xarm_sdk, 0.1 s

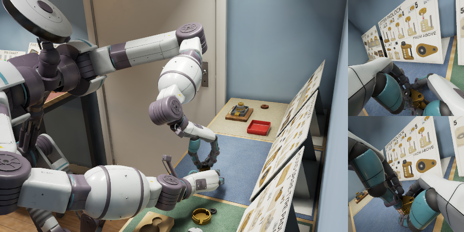R 710 126 34, -42 78 -46, 87 49 2, 29, tips 22 32 153, 30 82 155, 6 82 155. L 709 127 89, 2 4 -100, -55 -83 -4, 19, tips 22 -38 153, 33 -77 154, 9 -77 154. Camera 1203 -790 726, -51 76 -40, 84 54 -5
right.set_servo_cartesian([710.1, 126.4, 33.8, 177.2, -62.7, 121.6])
right.set_gripper_position(207)
right.move_thumb(22.5, 32.2, 153.1)
right.move_index(29.8, 81.5, 154.7)
right.move_middle(5.9, 81.6, 154.6)
left.set_servo_cartesian([708.7, 126.8, 88.8, -177.5, 0.6, -33.4])
left.set_gripper_position(133)
left.move_thumb(21.6, -38.0, 153.0)
left.move_index(33.4, -77.0, 154.3)
left.move_middle(8.9, -77.0, 153.9)

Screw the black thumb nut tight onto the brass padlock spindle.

right.set_servo_cartesian([709.4, 126.5, 34.7, 177.3, -62.6, 121.6])
right.set_gripper_position(100)
right.move_thumb(25.5, 55.2, 147.1)
right.move_index(29.3, 64.2, 149.6)
right.move_middle(6.9, 74.6, 152.6)
left.set_servo_cartesian([708.9, 128.5, 88.8, -177.8, 0.2, -57.9])
left.set_gripper_position(24)
left.move_thumb(22.5, -52.0, 149.3)
left.move_index(32.3, -69.3, 152.5)
left.move_middle(8.8, -71.8, 152.1)
